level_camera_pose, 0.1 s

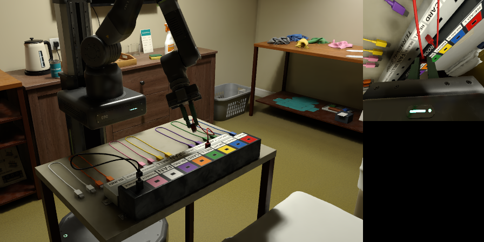R 35 441 1056, 29 78 -55, 93 -38 -4, 15. Base. Camera 566, 0 38 93, 100 0 0
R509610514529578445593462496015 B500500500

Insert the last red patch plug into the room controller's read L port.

R515610513542584466588453493000
